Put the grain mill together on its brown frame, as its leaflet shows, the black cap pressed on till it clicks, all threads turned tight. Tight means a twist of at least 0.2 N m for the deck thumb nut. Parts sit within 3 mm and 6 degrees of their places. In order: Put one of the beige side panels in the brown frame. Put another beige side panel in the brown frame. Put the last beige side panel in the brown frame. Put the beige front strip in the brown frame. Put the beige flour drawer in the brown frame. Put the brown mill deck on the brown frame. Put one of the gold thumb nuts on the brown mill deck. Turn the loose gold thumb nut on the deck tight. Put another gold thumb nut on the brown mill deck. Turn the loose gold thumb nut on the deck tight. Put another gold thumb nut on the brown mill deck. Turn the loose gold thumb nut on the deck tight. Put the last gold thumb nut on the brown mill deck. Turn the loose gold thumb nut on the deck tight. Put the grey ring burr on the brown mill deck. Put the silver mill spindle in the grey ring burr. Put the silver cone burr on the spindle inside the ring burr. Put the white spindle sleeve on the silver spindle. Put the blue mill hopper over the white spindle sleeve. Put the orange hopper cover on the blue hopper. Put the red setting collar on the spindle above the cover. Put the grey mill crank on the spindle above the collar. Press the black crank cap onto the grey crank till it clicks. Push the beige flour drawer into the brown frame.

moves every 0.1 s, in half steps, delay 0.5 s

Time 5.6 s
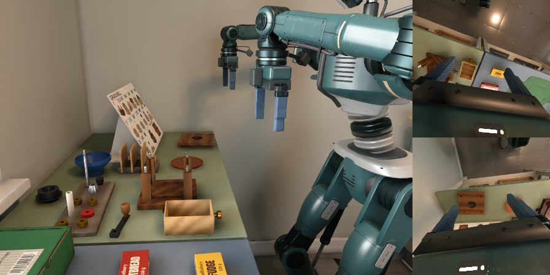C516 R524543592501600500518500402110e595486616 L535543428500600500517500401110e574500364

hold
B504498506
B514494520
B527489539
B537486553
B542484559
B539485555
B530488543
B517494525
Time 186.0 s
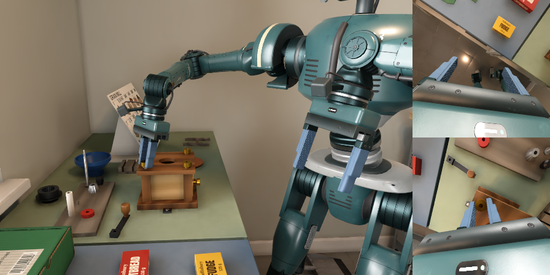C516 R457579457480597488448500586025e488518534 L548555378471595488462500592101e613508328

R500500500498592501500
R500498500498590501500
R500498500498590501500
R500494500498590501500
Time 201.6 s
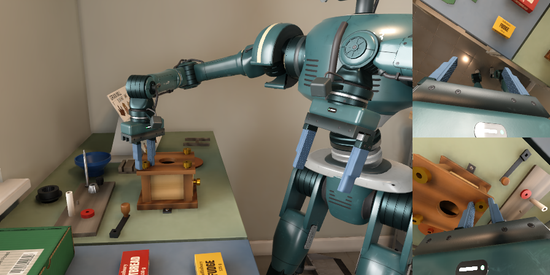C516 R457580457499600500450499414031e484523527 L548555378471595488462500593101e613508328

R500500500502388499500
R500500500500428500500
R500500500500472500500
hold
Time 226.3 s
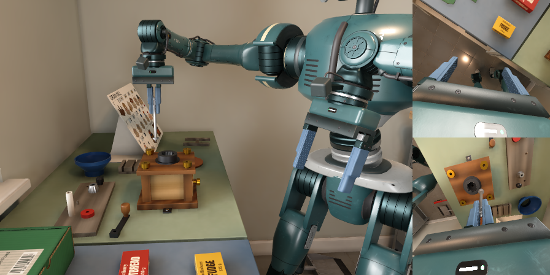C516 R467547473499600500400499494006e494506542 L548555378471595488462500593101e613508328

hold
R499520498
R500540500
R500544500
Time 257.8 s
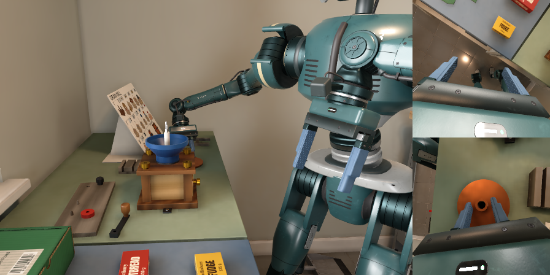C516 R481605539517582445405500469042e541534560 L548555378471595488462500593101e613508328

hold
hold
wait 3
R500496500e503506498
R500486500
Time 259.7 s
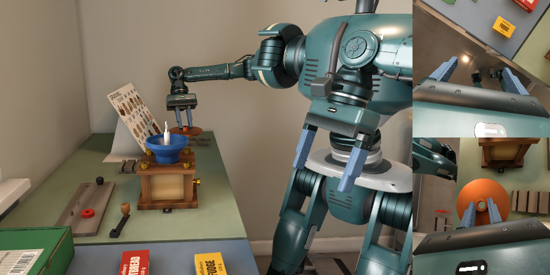C516 R480564532517582446405499469027e546517565 L548555378471595488462500592101e613508328

R482448381e434488489
R482456379e424490481
R484468380e419492475
R484490387
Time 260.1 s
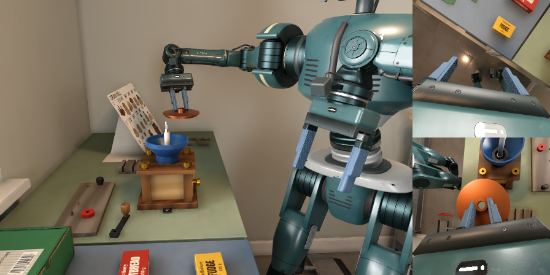C516 R477549514518582446405500469027e539512565 L548555378471595488462500592101e613508328

R486510404
R489518431
R493518460
R498510484
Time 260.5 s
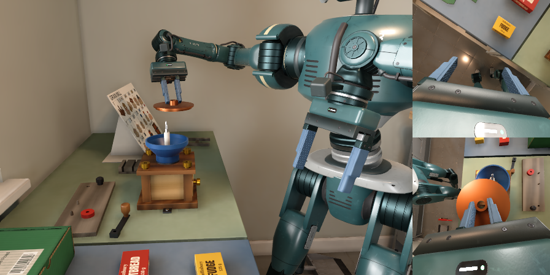C516 R473540488518582446405500469027e523509561 L548555378471595488462500592101e613508328

hold
R498500501
hold
R498504501
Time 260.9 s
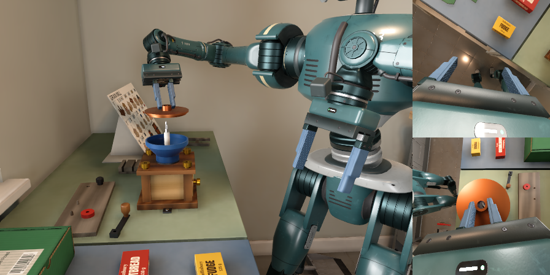C516 R471542472518582445405500469027e512508556 L548555378471595488462500593101e613508328

R500514500
R500524500
R501532502
R501536502
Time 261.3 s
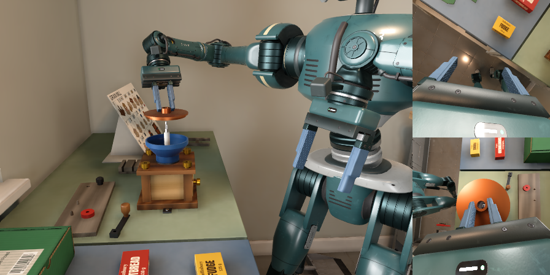C516 R471543472518582445405500469027e512508556 L548555378471595488462500593101e613508328

R500538500
R500536500
R500532500
R501524502
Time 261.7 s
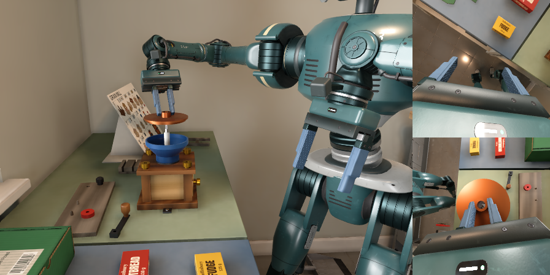C516 R471548472518582445405500469027e512507556 L548555378471595488462500592101e613508328

R500512500
hold
hold
hold
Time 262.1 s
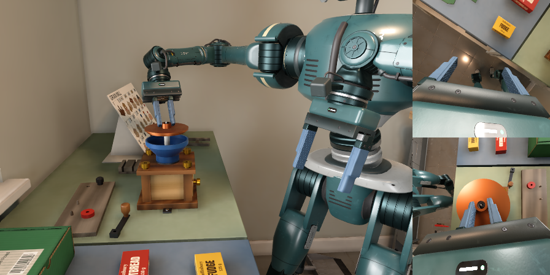C516 R471555472518582445405500469027e512507556 L548555378471595488462500592101e613508328

R500510500e501506502
R500520500e500506503
R500522500e498502501
R500516500
R500510500
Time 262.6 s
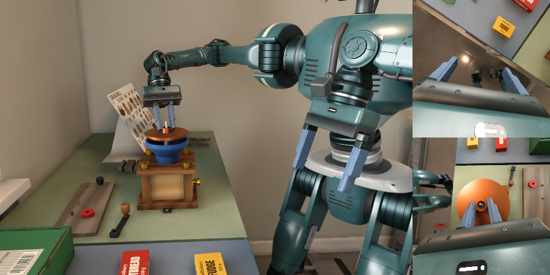C516 R471557472518582445405500469027e512507556 L548555378471595488462500592101e613508328

hold
hold
R500502500500500500521
hold
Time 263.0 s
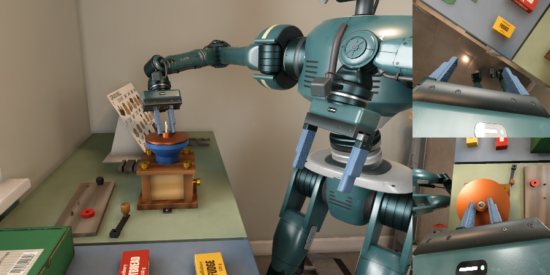C516 R471561472518582445405500469027e512507556 L548555378471595488462500592101e613508328

hold
hold
hold
hold
R500490500
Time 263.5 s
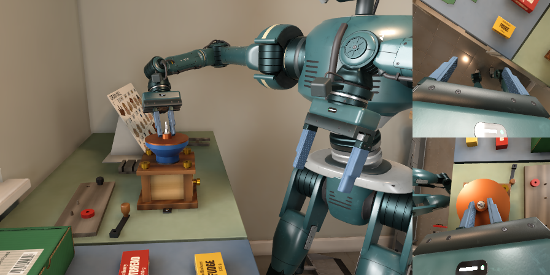C516 R471562472518582445405500469039e512507556 L548555378471595488462500593101e613508328

R500474500
R500448497500502500500
R500418493501504502500
R497418470506516501500
R492450436511532502500
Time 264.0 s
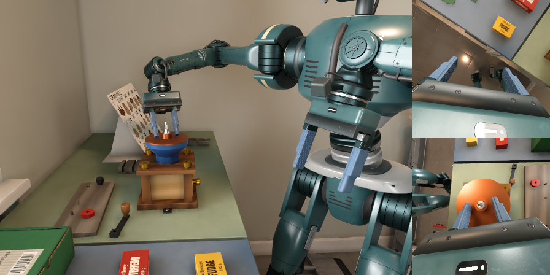C516 R471561472518582445405500469048e512507556 L548555378471595488462500593101e613508328

R480498413517546503500
R463542410521556502500
R447570422524564499500
R436580433525568497500e413508413
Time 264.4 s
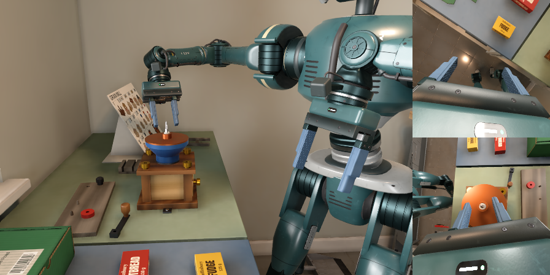C516 R471547469514583445403499474048e511507556 L548555378471595488462500592101e613508328

R427584442525570494500e416510400
R424586447526570491500e424512394
R420584455525570487500
R417582462524570485500
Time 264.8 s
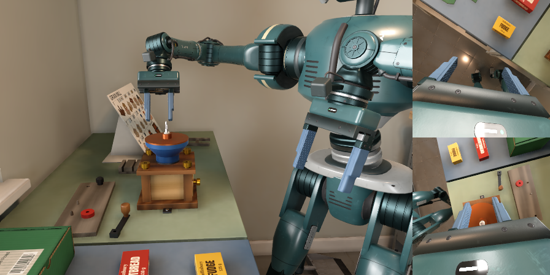C516 R465550453498589455400500506048e495507544 L548555378471595488462500592101e613508328

R415580473520568483500
R410576487517564483500
R412572503513556483500
R421570514509546486500
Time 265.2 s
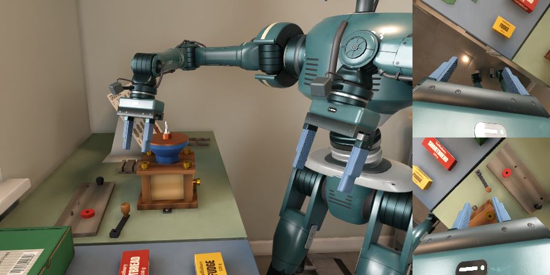C516 R450568441487596476415501553048e479510522 L548555378471595488462500592101e613508328

R437564519506534488500
R462552513504518495500
R483536507502508499500
hold
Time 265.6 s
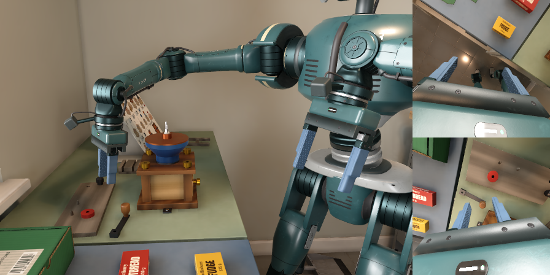C516 R432584436494600495449501586048e473516499 L548555378471595488462500592101e613508328

hold
hold
hold
R500522500
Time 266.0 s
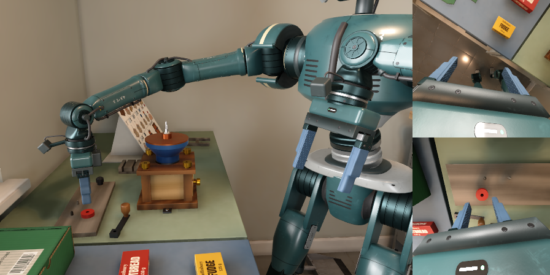C516 R421596438500600499468501595048e473521489 L548555378471595488462500593101e613508328

R501542502
R501546502
R500536500
R502520499
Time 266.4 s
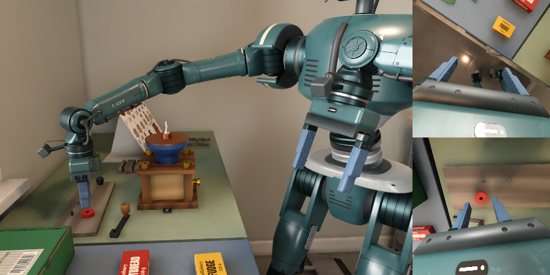C516 R421597438500600500469500595048e473522489 L548555378471595488462500593101e613508328

R500506500
hold
hold
R500500500500498500476
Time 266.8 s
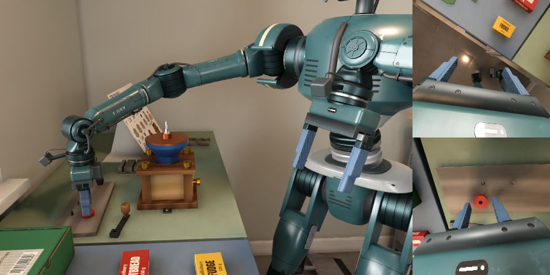C516 R421606439500600500469500595048e474526486 L548555378471595488462500592101e613508328

hold
R500500500
hold
hold
hold
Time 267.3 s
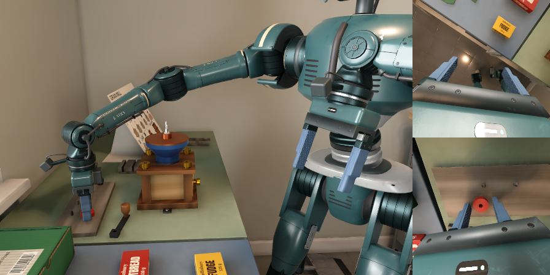C516 R421607439500600500468500595044e474526486 L548555378471595488462500592101e613508328

R500498500
R500486500
R500468500
R501438502
R504412505
R512390509500496500500
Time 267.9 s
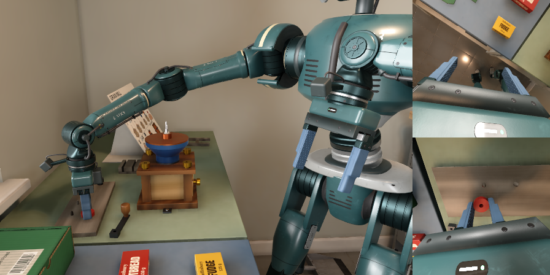C516 R421607439500600500468500595032e474526486 L548555378471595488462500592101e613508328

R521380515500490500500
R536382525499482498500
R552390536500476497500
R566402548502470499500e515460581
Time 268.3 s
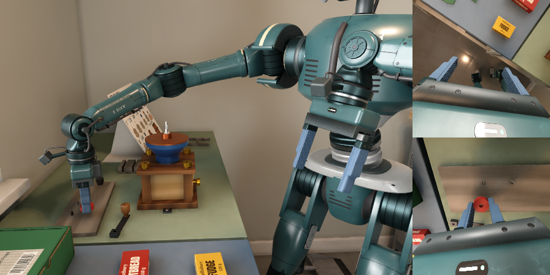C516 R421597439500600499468500595032e472520491 L548555378471595488462500593101e613508328

R575412554502466499500e526468585
R584424560500462497500e531478586
R590430561500460497500e535484581
R592436564500458497500
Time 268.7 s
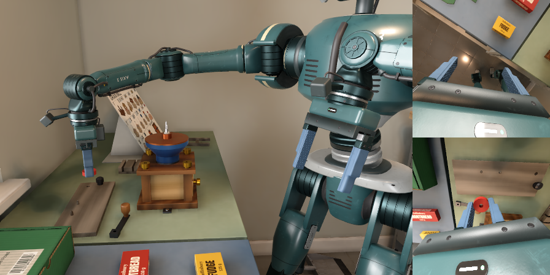C516 R427573443499600499459501591032e473510504 L548555378471595488462500593101e613508328

R594446567502456499500
R593468565502458499500
R586490559500460497500
R565508544500470497500
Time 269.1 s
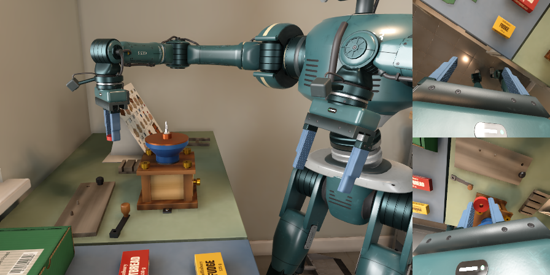C516 R443554454499600499437500578032e480505523 L548555378471595488462500593101e613508328

R543514528500480497500
R520512513
hold
R500502500
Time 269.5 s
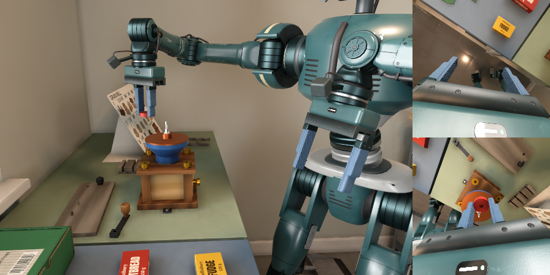C516 R463545467499600499417499556032e490505538 L548555378471595488462500593101e613508328

hold
R502502499
R502514499
R502526499502498499500
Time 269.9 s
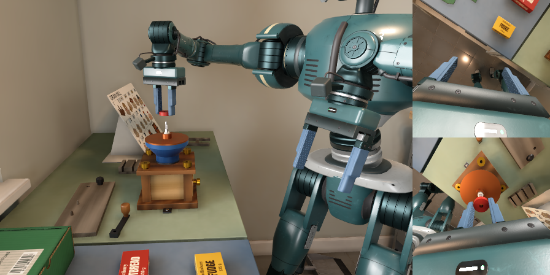C516 R471547473500600499411500545032e494506543 L548555378471595488462500592101e613508328

R502528499
R500526500
R500532500
R500538500
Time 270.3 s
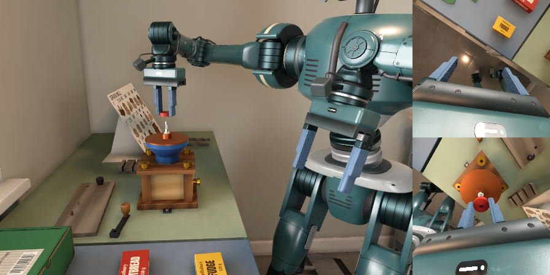C516 R471549472500600499411501545032e494506543 L548555378471595488462500592101e613508328

R500532500
R500522500
R500510500
hold
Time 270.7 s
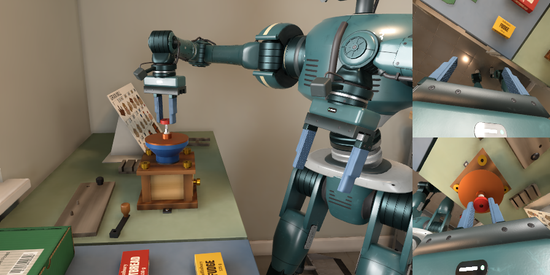C516 R471555472501600500410501544032e494506543 L548555378471595488462500593101e613508328

hold
R500502500500500500512
hold
hold
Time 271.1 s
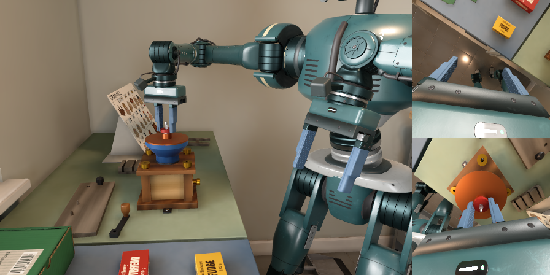C516 R471559472501600500410501544032e495506543 L548555378471595488462500593101e613508328

hold
R500498500
R500486500
R497472492
R480470460500492500500
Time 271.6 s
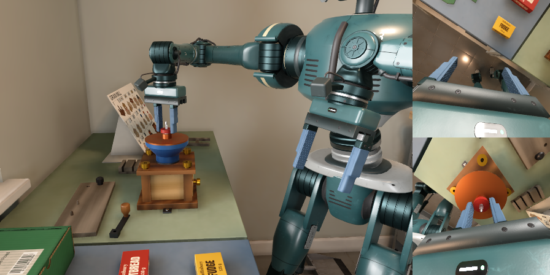C516 R471559472501600500410500544044e495507543 L548555378471595488462500593101e613508328

R463480423500484500500
R451508400500480500500
R448540396500480500500e439498404 Le499500498
R451560400500480500500
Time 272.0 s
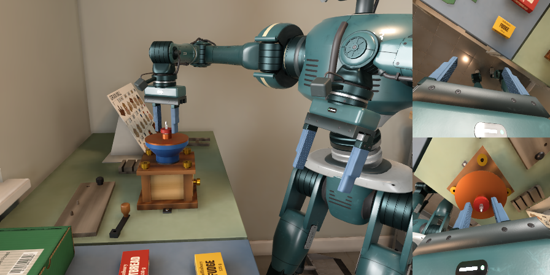C516 R471557472500600500410500544044e494506543 L548555378471595488462500593101e613508328

R453566403498480501500
R455576406498480501500
R455582412498482501500
R458592419498482501500
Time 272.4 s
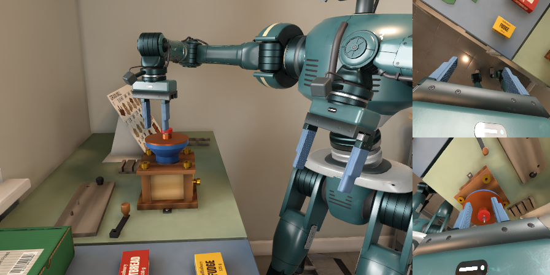C516 R463556456501600500406501534044e481506525 L548555378471595488462500592101e613508328

R465600429498484501500
R471602444500488503500
R477596459500492503500
R487576475
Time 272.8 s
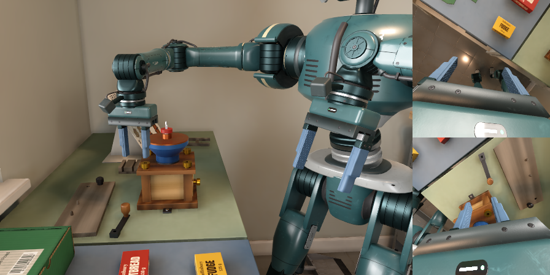C516 R453571435501600500402501520044e473510504 L548555378471595488462500592101e613508328

R493552490498498501500
R497528500
hold
hold
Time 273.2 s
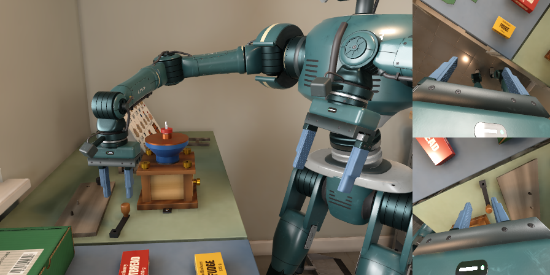C516 R445593421501600500400501509044e472519488 L548555378471595488462500592101e613508328

hold
R499520498500500500492
R499540498
R500546500
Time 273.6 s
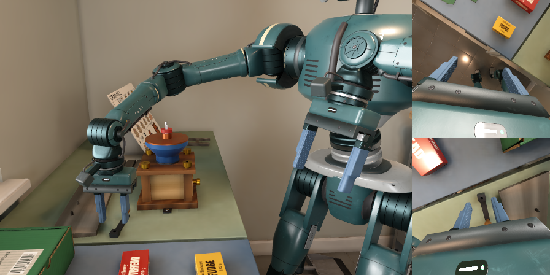C516 R444601419501600500400501509044e473523485 L548555378471595488462500593101e613508328

R498536501
R500518500
hold
R500500500
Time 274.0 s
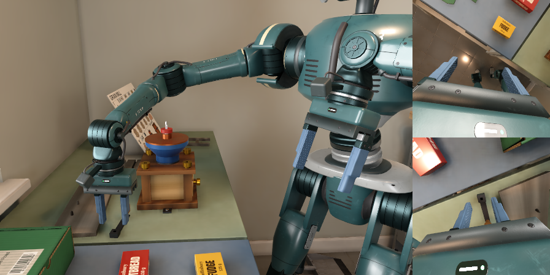C516 R444605419501600499400501509036e473525483 L548555378471595488462500592101e613508328

hold
R500500500498500501474
hold
R500500500500500500500
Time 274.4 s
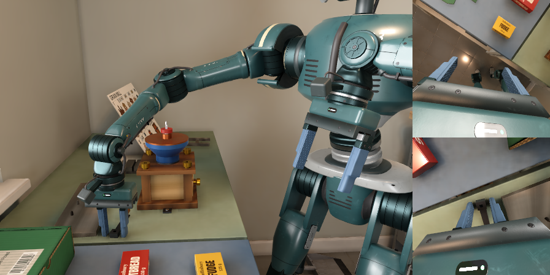C516 R444610419501600500400501509036e474527482 L548555378471595488462500592101e613508328

hold
hold
hold
R500498500e498492497
R500486500
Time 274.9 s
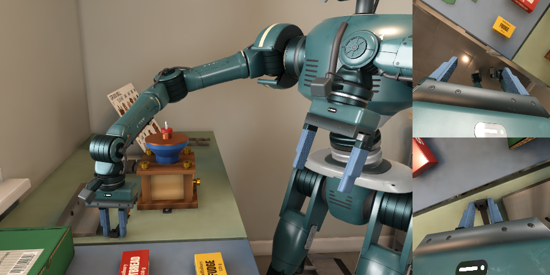C516 R444610419500600499400500509020e474527483 L548555378471595488462500592101e613508328

R500468500
R501436502
R501402502
R503378508
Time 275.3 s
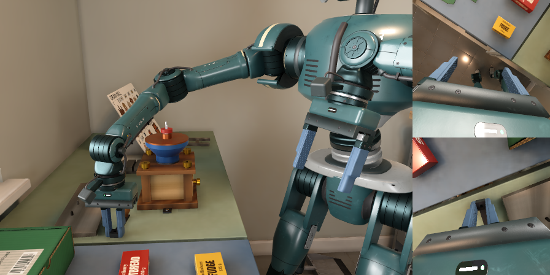C516 R444609419500600499400500509019e474526483 L548555378471595488462500592101e613508328

R505370514
R511368524502498499500
R519372539502496499500
R530386560502494499500
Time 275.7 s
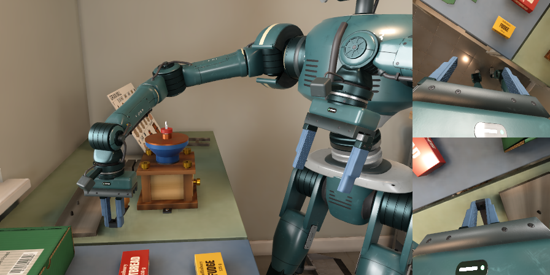C516 R444597419500600499400500509019e472520486 L548555378471595488462500593101e613508328

R539402580502494499500
R546416596502494499500
R550428605502492499500
R555440611502492499500
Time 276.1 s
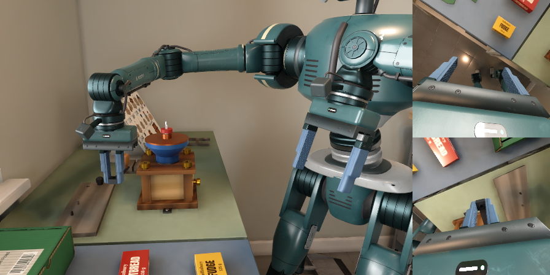C516 R447569424500600499400500507019e472509495 L548555378471595488462500593101e613508328

R556450613502492499500
R555472611502490499500
R551496602502492499500
R537514577500494497500
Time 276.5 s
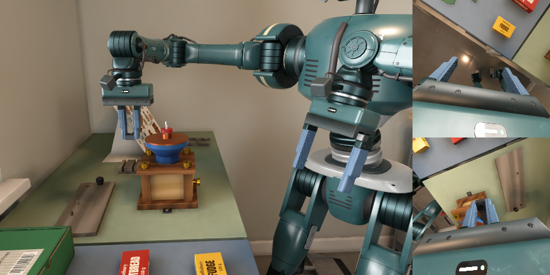C516 R456550443500600499400500502019e476504515 L548555378471595488462500593101e613508328

R524520549
R512514523502498499500
R505506506
hold
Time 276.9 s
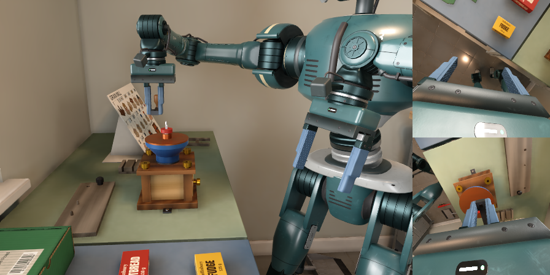C516 R468544466499600499400499496019e489505537 L548555378471595488462500593101e613508328

hold
R500514500
R499528498
R500530500
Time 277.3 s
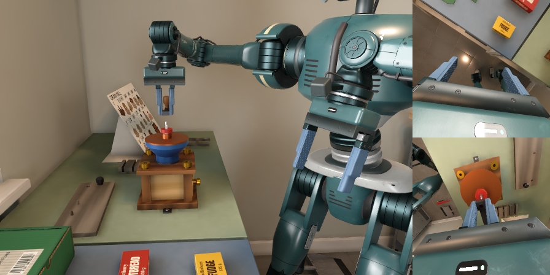C516 R471546473500600499400500494019e494506543 L548555378471595488462500592101e613508328

R500524500
R500522500
R502520499
R502520499
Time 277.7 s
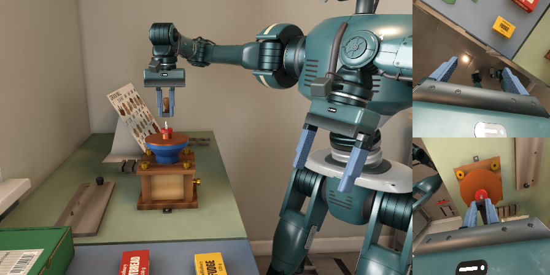C516 R471549472500600500400500494019e494506543 L548555378471595488462500593101e613508328

R500516500
R500508500
R500502500
hold
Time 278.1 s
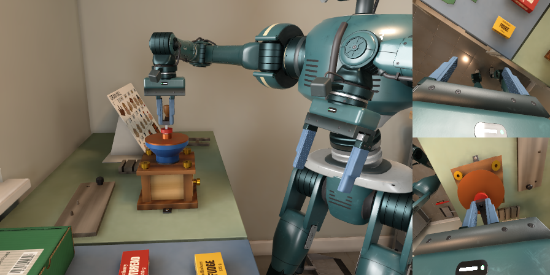C516 R471554472500600500400500494019e495506543 L548555378471595488462500593101e613508328

hold
hold
R500500500502500499519
hold
